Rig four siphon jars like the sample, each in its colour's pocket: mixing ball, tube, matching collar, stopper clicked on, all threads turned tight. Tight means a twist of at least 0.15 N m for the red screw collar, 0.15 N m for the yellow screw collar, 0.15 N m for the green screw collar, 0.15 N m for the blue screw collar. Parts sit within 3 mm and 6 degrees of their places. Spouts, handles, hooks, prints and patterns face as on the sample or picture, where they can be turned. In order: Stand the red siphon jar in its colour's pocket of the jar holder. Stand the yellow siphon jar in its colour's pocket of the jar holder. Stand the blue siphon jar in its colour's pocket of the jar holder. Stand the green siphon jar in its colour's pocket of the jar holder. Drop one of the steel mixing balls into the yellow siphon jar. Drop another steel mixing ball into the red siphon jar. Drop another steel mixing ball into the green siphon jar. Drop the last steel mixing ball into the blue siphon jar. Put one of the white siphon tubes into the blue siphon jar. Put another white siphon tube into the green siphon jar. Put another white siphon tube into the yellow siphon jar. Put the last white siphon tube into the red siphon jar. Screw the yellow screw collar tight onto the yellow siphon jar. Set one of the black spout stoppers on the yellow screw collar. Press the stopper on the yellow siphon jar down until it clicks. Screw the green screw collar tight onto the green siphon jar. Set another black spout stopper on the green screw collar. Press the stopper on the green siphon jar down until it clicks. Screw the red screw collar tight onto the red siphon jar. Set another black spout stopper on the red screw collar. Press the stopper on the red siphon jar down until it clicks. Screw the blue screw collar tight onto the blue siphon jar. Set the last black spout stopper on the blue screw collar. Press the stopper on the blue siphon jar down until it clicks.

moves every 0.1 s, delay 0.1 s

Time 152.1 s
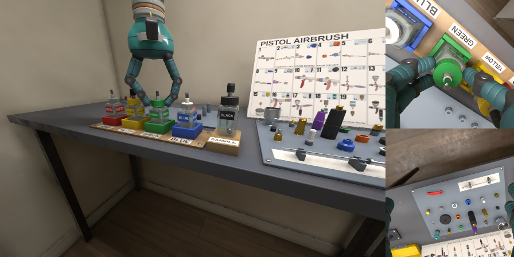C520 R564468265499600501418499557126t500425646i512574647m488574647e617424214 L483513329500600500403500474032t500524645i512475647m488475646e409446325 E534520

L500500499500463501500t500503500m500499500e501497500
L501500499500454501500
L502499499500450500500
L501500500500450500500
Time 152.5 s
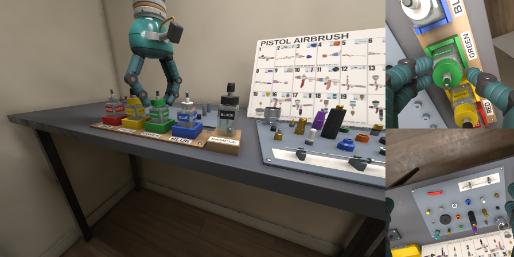C520 R564467265499600501418499557126t500425646i512574647m488574647e617424215 L484513328500600500434500425037t500527645i512473647m488473646e409446325 E534520

L501500500501449500500
L501500500501449500500
L501500500500450500500
L501500501500450500500e502497500
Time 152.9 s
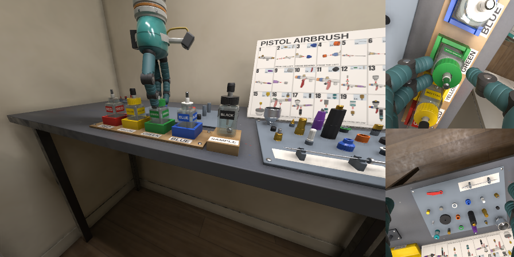C520 R564467265499600501418499557126t500425646i512574647m488574647e617424214 L484513328500600500506500400037t500528645i512473647m488473646e410446326 E534520

L501500501500450500500
L501500501500449500500
L501500501500449501500
L501500501500449501500
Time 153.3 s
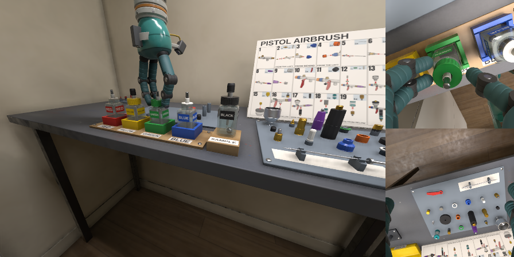C520 R564468265499600501418499557126t500425646i512574647m488574647e617424214 L484513329500600500574500433037t500528645i512473647m488473646e410446326 E534520

L500500501501450500500
L500500501501452500500
L500500500500461500500e501497499
L500500500500473500500
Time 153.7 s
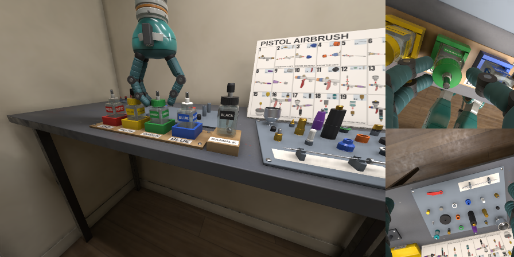C520 R564468265499600501418499557126t500425646i512574647m488574647e617424214 L485513329500600500600500500037t500528645i512473647m488473646e410446326 E534520

L500500501500486500500
L500500500
hold
hold
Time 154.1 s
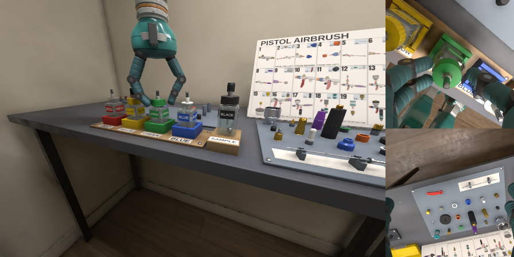C520 R564467265499600501418499557126t500425646i512574647m488574647e617424215 L485513329500600500598500518037t500528645i512473647m488473646e410445326 E534520

L500500500500499500500t500497500i500504500m500504500
L500500500500498500500t500496500i500505500
Li500505500m500505500
Lt500496501i500505500m500504500
L500500500500501500500t500496501i500505500m500504500
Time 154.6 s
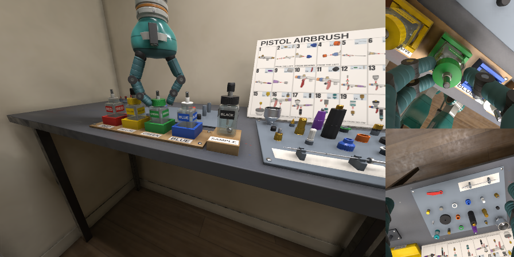C520 R564467265499600501418499557126t500425646i512574647m488574647e617424215 L485513329500600500598500520030t500524645i512477647m488477646e410445326 E534520

L500500500500504500500t500496500i500502500m500505500
L500500500500511500500t500496499i500503499m500503500
L500501500500521500500t500489495i500510496m500508497
L500501500500534500500t500482492i500515494m500514495
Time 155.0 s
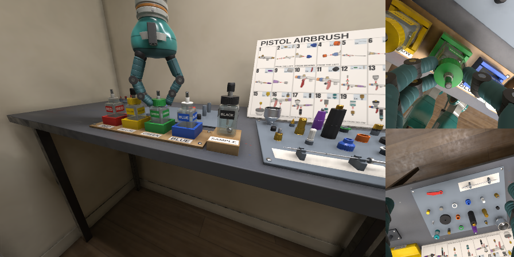C520 R564467265499600501418499557126t500425646i512574647m488574647e617424215 L485512329500600500599500512026t500522646i512479647m488479647e410445326 E534520

L500500499500544500500t500486494i500512496m500511496
L500500499500549500500t500486495i500512496m500511496
L500500499500550500500
L500500499499551499500
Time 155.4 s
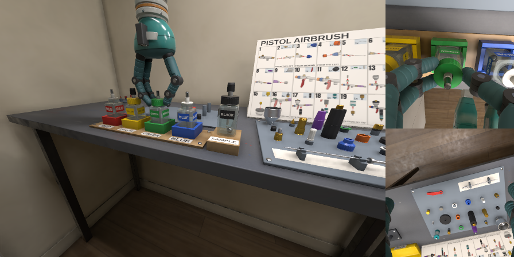C520 R564467265499600501418499557126t500425646i512574647m488574647e617424214 L485513329500600500588501452023t500520645i512480646m488480646e410446326 E534520

L500500499499551499500e499496498
L499500499500550500500
L499500499500550500500
L499500499499550500500
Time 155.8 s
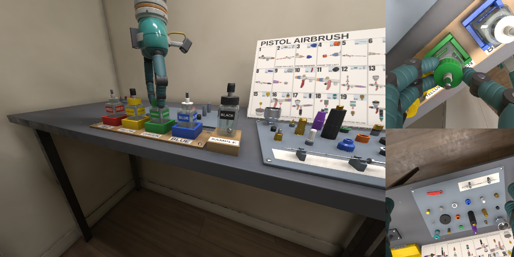C520 R564467265499600501418499557126t500425646i512574647m488574647e617424214 L484513328500600500530500405023t500521645i512480646m488480646e410445326 E534520

L499500500499550500500
L499500500500550500500
L499500500500549499500t500485494i500513496
L499500500499539500500t500482493i500515495m500513496
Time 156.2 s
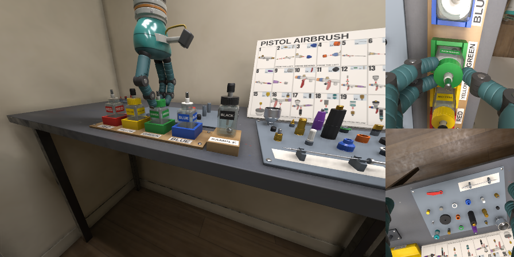C520 R564468265499600501418499557126t500425646i512574647m488574647e617424214 L484513328500600500456500410024t500521645i512480646m488480646e410446326 E534520

L499500500499527500500t500480492i500518494m500514495
L500500499500515500500i500520493m500512496
L501500498500506500500t500480492i500521493
Lm500510497
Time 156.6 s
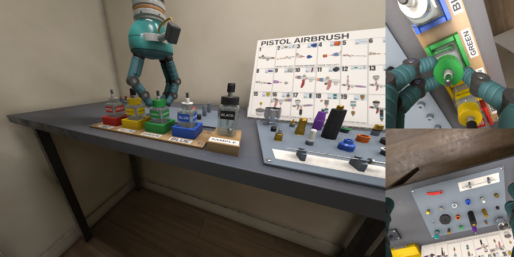C520 R564468265499600501418499557126t500425646i512574647m488574647e617424214 L483513329500600500423500436022t500520645i512478647m488484645e409446325 E534520

hold
Lt500485494i500516495m500507498
Lt500495498i500506498m500503499
L501499498t500501500i500499500m500499500
Lt500502500i500498500m500498500
L501500498t500503500i500498500m500497500
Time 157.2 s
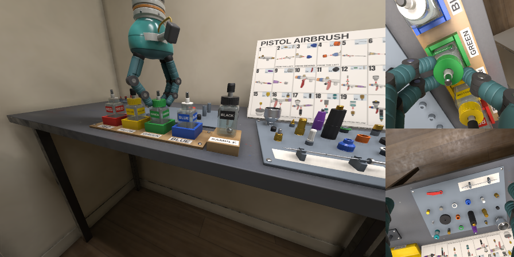C520 R564468265499600501418499557126t500425646i512574647m488574647e617424214 L483513329500600500423500437025t500521645i512476647m488483646e409446325 E534520

Lt500504500i500497500m500495500
L500499500t500505500i500497499m500492500
L500491500m500491501
L501481502i500500499m500495501
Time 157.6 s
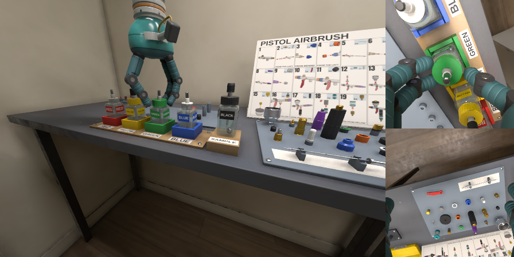C520 R564468265499600501418499557126t500425646i512574647m488574647e617424214 L484513328500600500422500437033t500526645i512473647m488478646e409446325 E534520

L505473510i500501500
L510474520e510493505
L515496531e518497511
L519521539e523504516
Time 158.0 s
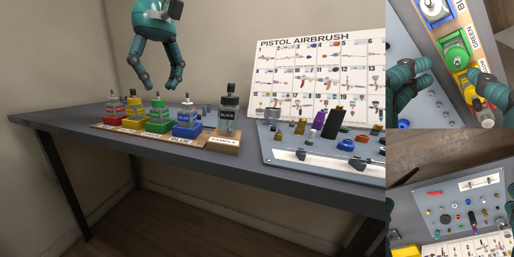C520 R564467265499600501418499557126t500425646i512574647m488574647e617425215 L486503333500600500422500437038t500528645i512473646m488473646e411444326 E534520

L520534542e525507517
L518535538e525510516
L512531527
L507525515
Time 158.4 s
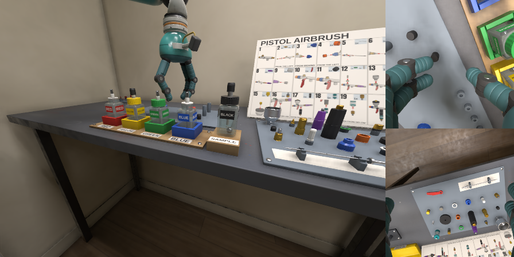C520 R564467265499600501418499557126t500425646i512574647m488574647e617424214 L494514350499600499422499437037t500528645i512473646m488473646e422447333 E534520

L503514506
hold
hold
hold
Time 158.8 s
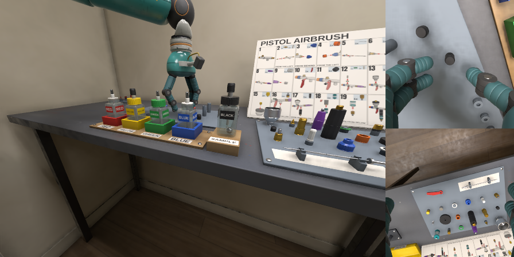C520 R564467265499600501418499557126t500425646i512574647m488574647e617424214 L496521354500600500422500437037t500528645i512473646m488473646e425449335 E534520

L500508500t500497500i500504500m500504500
L501516500t500496500m500505500
L501515500i500504500m500505500
L500510500t500496500i500504500m500505500
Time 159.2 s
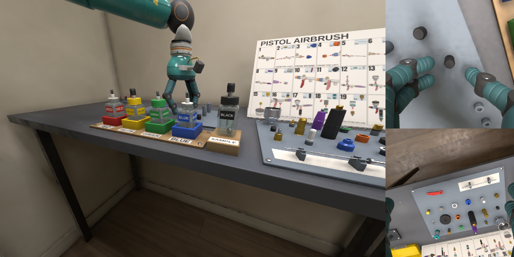C520 R564467265499600501418499557126t500425646i512574647m488574647e617425215 L496525354500600500422500437033t500525645i512476646m488476646e425450336 E534520

L500505500t500496500i500504500m500505500
Li500504500m500505500
Lt500496500i500504500m500505500
Lt500496500i500504500m500505500
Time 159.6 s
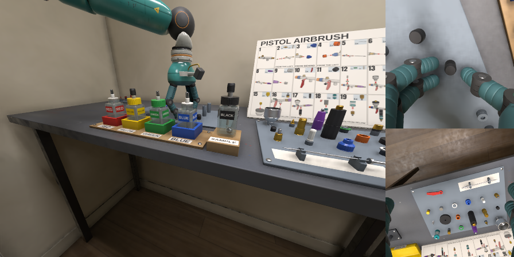C520 R564467265499600501418499557126t500425646i512574647m488574647e617424214 L497527354500600500422500437023t500521645i512480646m488481647e426451336 E534520

Li500504500m500505500
Lt500496500i500504500m500505500
Li500504500m500505500
Lt500496500i500504500m500505500
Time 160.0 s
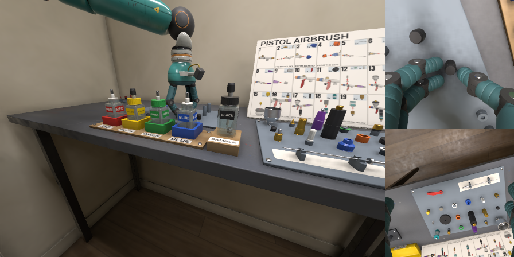C520 R564467265499600501418499557126t500425646i512574647m488574647e617424214 L496527354500600500422500437014t500517645i512485646m488487647e426451336 E534520

Lt500496500i500504500m500505500
Li500505500m500505500
Lt500501500i500501500m500501500
Lt500497499i500503499m500502499
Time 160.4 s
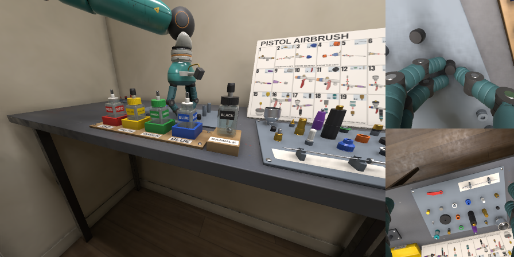C520 R564467265499600501418499557126t500425646i512574647m488574647e617424214 L496527354500600500422500437006t500513645i512488647m488493647e426451336 E534520

Li500503498
L500499500500499500500t500495499i500504499m500502499
L499488498500492500500i500504498
L497476494500483500500i500505498
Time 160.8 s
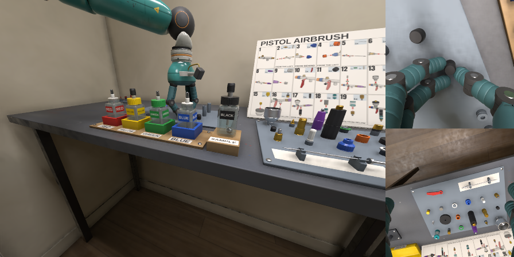C520 R564467265499600501418499557126t500425646i512574647m488574647e617424214 L496527354500600500423500437004t500513645i512488647m488494646e426451336 E534520

L493469485500467500500i500506498m500501500
L488466476500451500500e483487488
L485469471500445500500e481487486
L484473469500443501500e480490486
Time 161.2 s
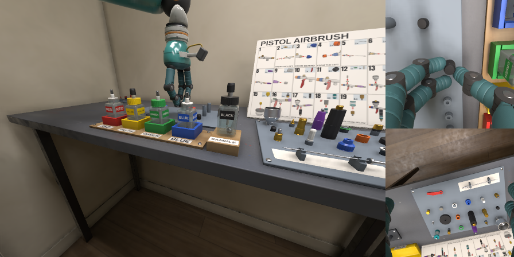C520 R564468265499600501418499557126t500425646i512574647m488574647e617425214 L493514348500600500461500408003t500512645i512488647m488495646e420447332 E534520

L483475467500443501500e480491485
L483476467500446500500
L486484472499459500500
L490495479499475500500
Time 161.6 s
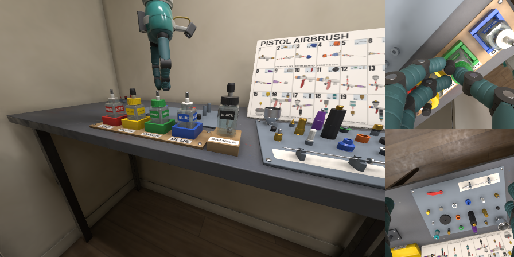C520 R564468265499600501418499557126t500425646i512574647m488574647e617425214 L486503334500600501543501410003t500512645i512488647m488496646e411443326 E534520

L495500489499488501500
hold
hold
L500500500500500500500
